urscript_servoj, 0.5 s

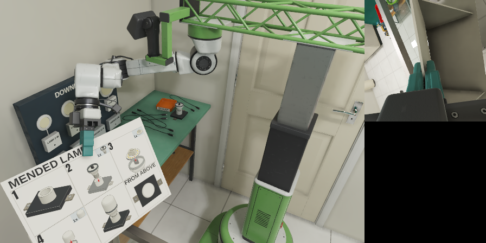R joints -32 81 -74 110 78 -71 69, 372 614 464, -36 51 -78, 84 -18 -51, 7. Torso joints 592. Base. Camera -165 960 961, 44 -71 -55, -84 -54 2
servoj([-0.5514, 1.4194, -1.2849, 1.9209, 1.3552, -1.2335, 1.2029])
rq_move(235)
set_torso([0.592])
set_base([0.000, 0.000, 0.0000])

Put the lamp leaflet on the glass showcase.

servoj([-0.8073, 1.4341, -1.3075, 1.6518, 1.2611, -1.1849, 1.2458])
rq_move(255)
set_torso([0.591])
